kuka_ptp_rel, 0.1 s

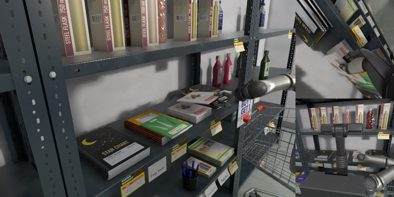R joints 116 63 83 140 48 79 82, 491 -130 130, 99 0 16, 16 0 -99, 4, tips 13 38 103, 18 54 104, 3 56 104, -11 57 102. Torso joints 594. Base. Camera 28 775 459, 68 -65 -32, -70 -71 -5

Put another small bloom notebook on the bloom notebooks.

PTP_REL {A1 -0.91, A2 -0.28, A3 -0.92, A4 -0.45, A5 0.49, A6 -0.45, A7 -0.12}
GRIP(0.0)
